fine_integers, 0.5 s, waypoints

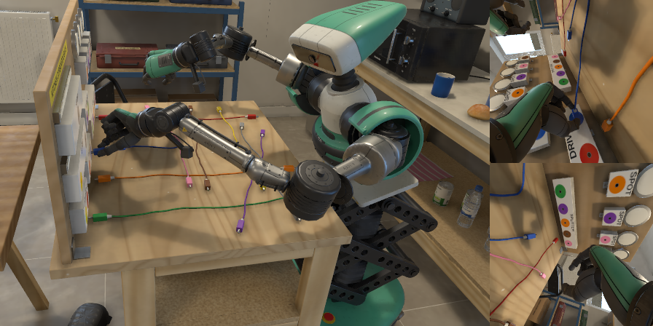R 623 -197 131, 2 -74 -67, 100 4 -1, 18, tips 15 24 124, 15 69 125, 6 44 74, -10 40 66, -21 39 60. L 772 71 64, 82 0 -57, -1 100 0, 11, tips 15 -28 124, 15 -65 125, 7 -43 74, -10 -40 66, -21 -39 59. Base. Camera 715 1016 569, -26 -83 -50, -96 25 9
62265,-19687,13124,16864,17596,-7595,1774,1496,2380,12436,1524,6931,12520,612,4375,7399,-976,4002,6611,-2146,3899,5951,77164,7120,6362,-72,21773,23,1088,1510,-2799,12406,1511,-6450,12539,659,-4325,7388,-990,-4035,6568,-2116,-3939,5910,0,0,0

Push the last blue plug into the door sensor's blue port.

62245,-19702,13141,16868,17592,-7589,1754,1530,2332,12450,1505,6959,12523,605,4372,7404,-978,4005,6618,-2113,3893,5878,77428,7155,6393,-60,21739,20,81,1479,-3443,12408,1599,-5522,12555,652,-4337,7386,-996,-4042,6491,-2064,-3943,5833,5,1,0
